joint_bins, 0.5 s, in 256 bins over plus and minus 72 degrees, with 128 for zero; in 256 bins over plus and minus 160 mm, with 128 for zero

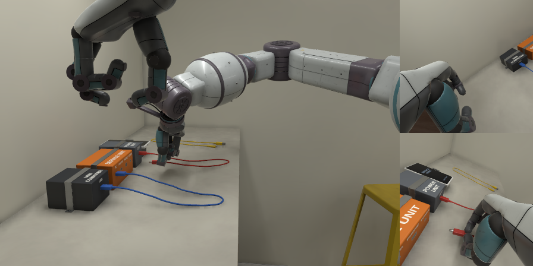R joints -34 117 61 108 69 -105 151, 696 -492 33, 17 -5 -98, -29 -96 0, 0, tips 24 46 133, 28 66 135, 8 54 85. L joints 152 36 -94 109 82 -76 63, 725 5 275, 0 0 -100, -98 22 0, 16, tips 24 -32 133, 25 -84 135, 9 -54 93. Torso joints 318. Base. Camera 642 444 337, -5 -97 -22, -100 5 0

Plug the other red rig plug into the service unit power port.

128 130 128 125 129 128 128 0 128 128 128 128 128 128 128 129 125 128 128 128 128 128 128 128 36 128 128 128 128 128 128 128 128 128 128 128 128 128
